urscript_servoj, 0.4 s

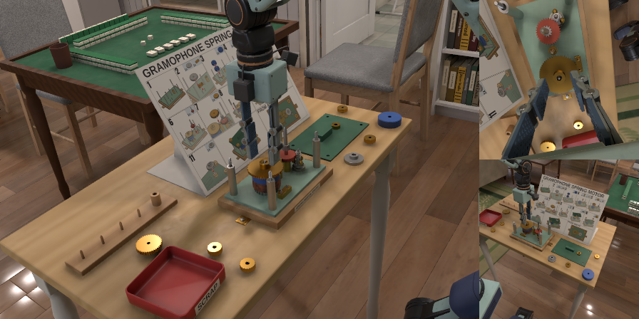R joints -32 32 -51 106 29 56 73, 493 -60 119, 0 -1 -100, -97 25 0, 40. Torso joints 279. Camera 189 698 611, 36 -77 -53, -92 -37 -10
servoj([-0.5608, 0.5587, -0.8876, 1.8453, 0.5076, 0.9806, 1.2810])
rq_move(182)
set_torso([0.279])

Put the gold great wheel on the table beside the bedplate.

servoj([-0.5447, 0.5910, -0.8712, 1.8551, 0.5344, 0.9527, 1.2886])
